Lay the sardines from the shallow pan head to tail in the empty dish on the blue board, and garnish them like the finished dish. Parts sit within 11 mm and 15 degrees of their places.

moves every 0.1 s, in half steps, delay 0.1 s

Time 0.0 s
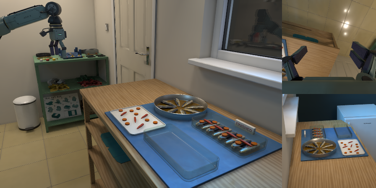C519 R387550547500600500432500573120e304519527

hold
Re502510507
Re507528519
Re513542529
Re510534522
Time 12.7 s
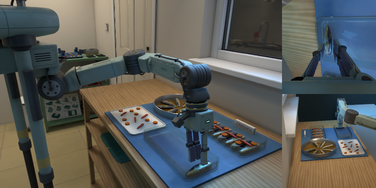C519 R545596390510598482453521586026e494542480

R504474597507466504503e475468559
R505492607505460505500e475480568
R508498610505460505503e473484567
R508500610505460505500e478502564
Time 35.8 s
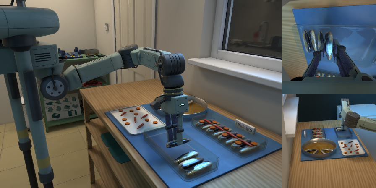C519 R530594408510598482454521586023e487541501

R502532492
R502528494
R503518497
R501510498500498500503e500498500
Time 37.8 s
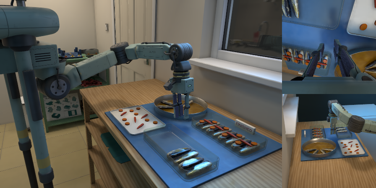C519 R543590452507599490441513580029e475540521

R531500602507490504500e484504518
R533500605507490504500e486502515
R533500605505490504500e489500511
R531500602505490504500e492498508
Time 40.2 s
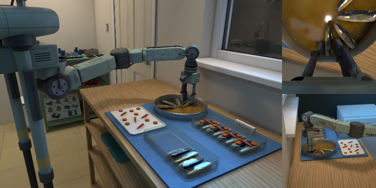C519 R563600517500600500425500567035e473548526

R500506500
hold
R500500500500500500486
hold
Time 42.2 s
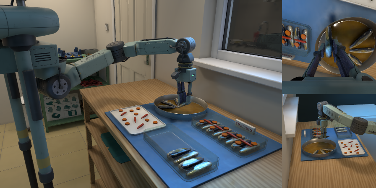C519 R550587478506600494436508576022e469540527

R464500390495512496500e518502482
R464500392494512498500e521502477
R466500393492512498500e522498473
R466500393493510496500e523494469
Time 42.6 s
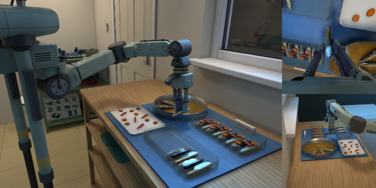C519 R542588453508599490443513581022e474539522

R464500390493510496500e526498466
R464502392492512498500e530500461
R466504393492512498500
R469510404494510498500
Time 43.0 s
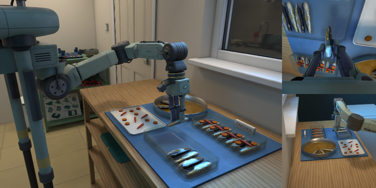C519 R535588430509598484450518585022e480539514

R474516422496506499500
R484522454
R493522479
R499514496
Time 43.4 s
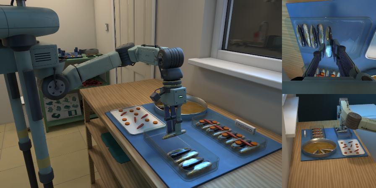C519 R530591417510598482454520586022e483540508

hold
hold
hold
R502506499
R502514499e500500500
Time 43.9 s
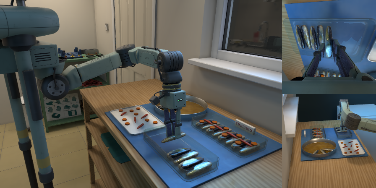C519 R530593416509598482453521586022e484541508

R503526497501502498500
R504532495
R502532492
R502526494
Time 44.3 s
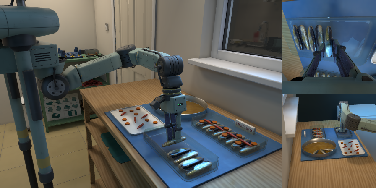C519 R531597416510598482454521586022e484542508

R501518496
R501510498500500500504
R501504498
hold
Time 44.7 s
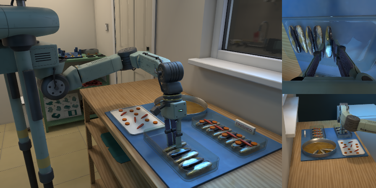C519 R531601415510598482454521586022e485545507

R499488502
R498474508
R497454524500506500500e485478517
R496446545502514501500e478476527
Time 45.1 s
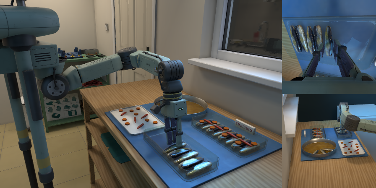C519 R531599415510598482454521586027e485544508

R501456571504524501500e472488540
R504474590505532504503e470504548
R506490604507538504500e466514553
R506498604508538502500e468516549
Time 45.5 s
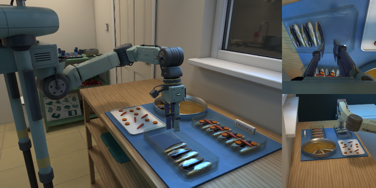C519 R531590428507598483468518593027e479541515

R506500604508538502500e466512547
R507500602508538502500
R506500604508538500500
R506502604506538500500
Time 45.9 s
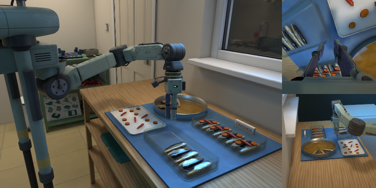C519 R532590450501599486494514599030e473544525

R506500604506538500503
R506500604508538500500e466504532
R506500604509538498500e465498530
R506500604509538498500e465500528
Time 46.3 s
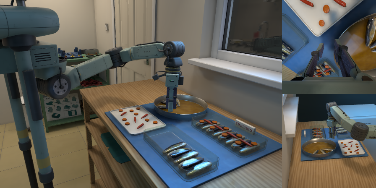C519 R533590474498600491524509597033e464547534

R506502604507538498500e468506526
R507500600507538498500
R505500601507538496500
R505502601507538496503e462492523
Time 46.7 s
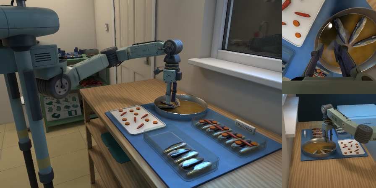C519 R535590492498600496546505589033e459548538

R505506593505532497500e464476517
R505508578505524497500e471482513
R502510552e483498510
R502512530501504498500e490506507
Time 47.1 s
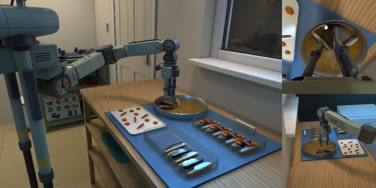C519 R535591511500600500565501576036e452546542

R501508513500502500500
hold
hold
hold
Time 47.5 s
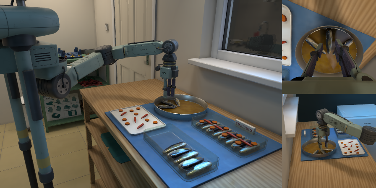C519 R536593515500600500567500574036e451547543

hold
R500506500
R498516499
R498528501500502500500
R498534501
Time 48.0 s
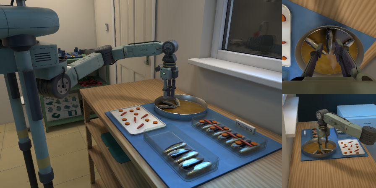C519 R535594515500600500567500574036e451547543

R499532502
R500526500
R500518500
R500512500
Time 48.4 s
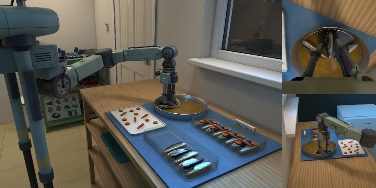C519 R535600515500600500568500574036e450551544

hold
hold
R500500500500500500485
hold
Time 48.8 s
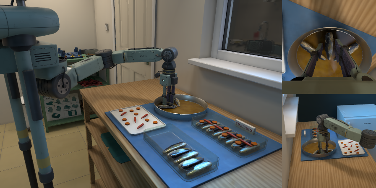C519 R535602515500600500568500574036e450552544

hold
hold
hold
hold
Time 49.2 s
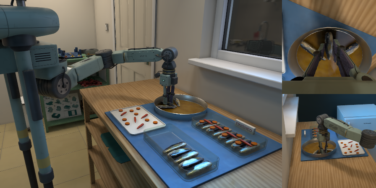C519 R535602515500600500568500574023e450552544

R500498500
R500486500
R499472498
R497448489500496500500e502468492
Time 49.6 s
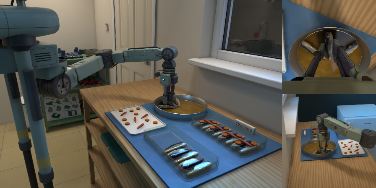C519 R535600515500600500568500574022e450552544

R497430474500490500500e506456487
R495440445498478501500e513460483
R490464416495468505500
R488486401495462505500
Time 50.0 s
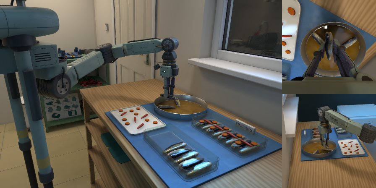C519 R534589507500600499559501581022e451544542

R488496401495462505500
R487500399493460502500e524490482
R489500399493460502500e522488481
R486500401491460502500e525486478
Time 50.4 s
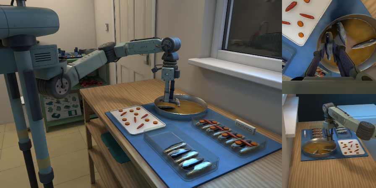C519 R532588487498600495535506594022e457542538

R487500399491460502500
R488500401491462502500
R487500399491462502500
R486500401494460500500e527482470
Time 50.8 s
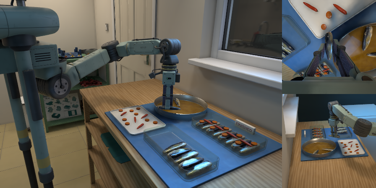C519 R529588466499599489508511599022e462540533

R487500399494460500500e526478468
R487500399492460498500e526478466
R488500401492462498500e529486464
R486502401492462498500e537506463
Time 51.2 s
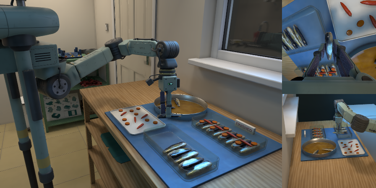C519 R526588443504599485477516596022e470535524

R486504401492462498500e540512459
R488510409492468498500e535502458
R491514423494476498500
R493520452496486499500
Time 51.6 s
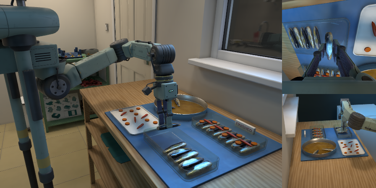C519 R524589426509598482457520588022e476536518

R495522480
R499516496
hold
hold
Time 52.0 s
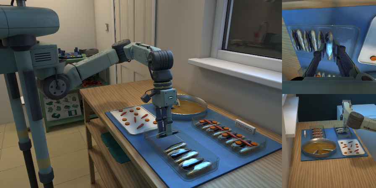C519 R523593421510598481454521586022e478536514

hold
R502506501
R502514499
R503524497
R502532494
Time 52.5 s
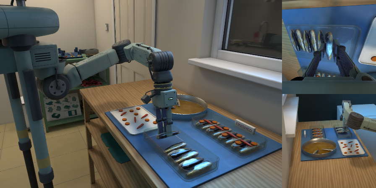C519 R523594421510598481454521586022e479537514

R502532494
R502526494
R503518497
R502510499500500500504
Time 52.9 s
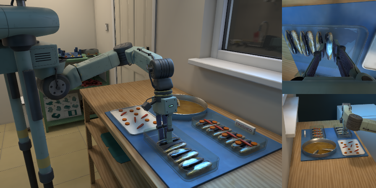C519 R524600420510598481454521586022e480540514

hold
hold
R498488501e496486499
R496476507
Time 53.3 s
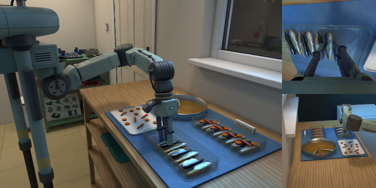C519 R524601420510598481454521586027e481541514

R495456524502504501500
R498446545504506501500
R502454573506510502503
R506472595507514504500e460496547
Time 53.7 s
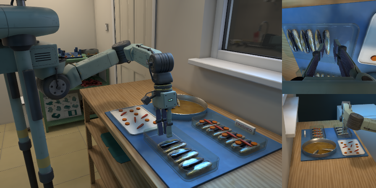C519 R523594424509598482456520587027e477537516

R510490607507516504500e456504552
R509498608509516505500e457508550
R509500608510516503500e460510545
R509500608510516503503e459510542
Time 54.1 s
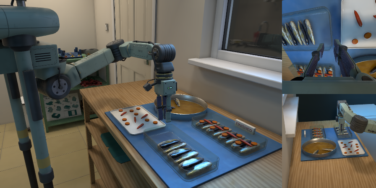C519 R525590445505599486465515592029e469538526

R510500607508516502500e461508537
R509500608510516503500e462506533
R509500608510516503500e463504529
R509500608510516503500e463504527
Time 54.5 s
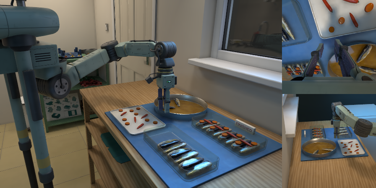C519 R527590468503600491476509597032e460540535

R509502608510516503500e466506526
R508502606510516501503e469506522
R507506593508514500500e472506519
R505508578506510502500e477506514
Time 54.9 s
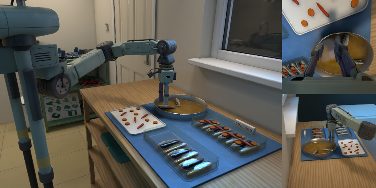C519 R528590490501600497487503599033e453541540

R506510552
R503512528502502499500
R501508511
hold
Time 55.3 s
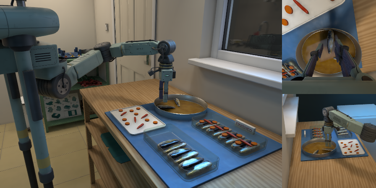C519 R529592502500600500492500600036e449543543

hold
R500500500
R500502500
R499508502
R501514502500502500500
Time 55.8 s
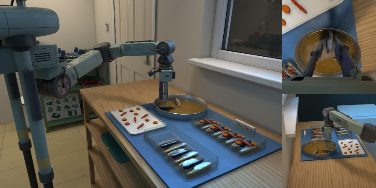C519 R529593502501600500492500600036e449543543

R501526502
R500534500499504502500
R500534500
R500528500
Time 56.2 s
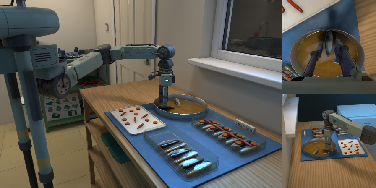C519 R529598503500600500494500600036e449546544

R500520500
R500512500
R500504500
hold
